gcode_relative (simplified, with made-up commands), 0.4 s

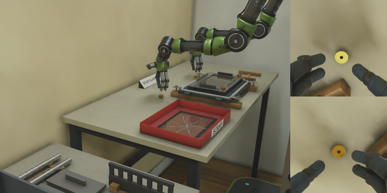R 589 -241 64, -6 5 -100, -77 64 8, 38, tips 0 -29 145, 12 27 146, -12 27 147. L 584 238 65, -6 4 -100, 78 -63 -7, 38, tips 0 28 145, 12 -27 147, -12 -27 147. Base. Camera -204 1729 578, 48 -81 -32, -86 -52 2

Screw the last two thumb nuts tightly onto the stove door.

T1 G91 G1 X-3.3 Y-0.9 Z-16.6 A0.0 B0.0 C0.0 S34.4
T1 M100 (thumb) 0.0 4.1 -1.0
T1 M100 (index) 0.0 -1.2 0.1
T1 M100 (middle) 0.0 -3.9 -1.1
T2 G91 G1 X0.9 Y-1.9 Z-17.7 A0.0 B0.0 C0.0 S36.6
T2 M100 (thumb) 0.0 -1.2 -0.2
T2 M100 (index) 0.0 0.9 -0.1
T2 M100 (middle) 0.0 1.4 -0.1
